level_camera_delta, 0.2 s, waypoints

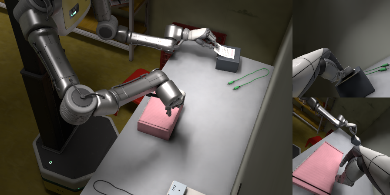R 143 1170 983, -1 100 -2, 42 2 91, 16, tips 15 28 134, 17 73 136, 7 47 81, -11 44 72. L 391 1199 1433, 80 58 -18, -56 82 13, 0, tips 18 -47 133, 18 -58 135, 7 -48 68, -11 -46 61. Base. Camera 2152, 2 74 67, 100 -3 0

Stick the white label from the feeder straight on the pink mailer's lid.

R500500500t501500500i500501501r500500500 L507478498t500489496i502512495m500500499r500499499 B500500500
